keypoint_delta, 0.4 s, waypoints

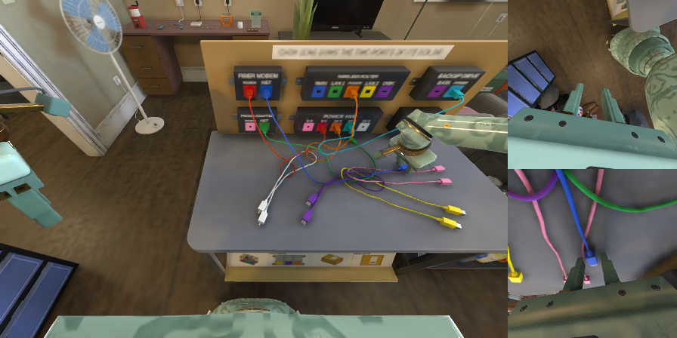R 510 457 381, 48 87 13, -28 0 96, 29. L -317 244 117, -12 98 -17, 81 0 -58, 34. Base. Head 0 51. Camera 477, 0 78 63, 100 0 0

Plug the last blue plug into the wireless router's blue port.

R499489499490501530506500473 B500500500 E505499
